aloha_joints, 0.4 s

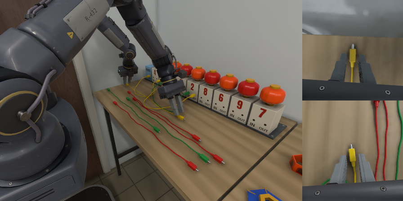R joints -31 68 -22 77 -28 55 124, 543 -109 33, 4 -42 -91, -99 -10 0, 21. L joints 1 54 -14 83 -49 45 114, 544 368 27, 2 42 -91, 100 -5 0, 21. Torso joints 495. Base. Camera 143 -515 379, 49 74 -46, 82 -57 -5
[0.021, 0.948, -0.252, 1.457, -0.853, 0.785, 1.993, 0.19, -0.548, 1.189, -0.377, 1.342, -0.489, 0.956, 2.168, 0.19, 0.495, 0.000, 0.000, 0.000]

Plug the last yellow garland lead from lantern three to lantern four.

[0.036, 0.970, -0.258, 1.449, -0.860, 0.759, 1.988, 0.00, -0.530, 1.214, -0.383, 1.347, -0.498, 0.917, 2.166, 0.00, 0.495, 0.000, 0.000, 0.000]
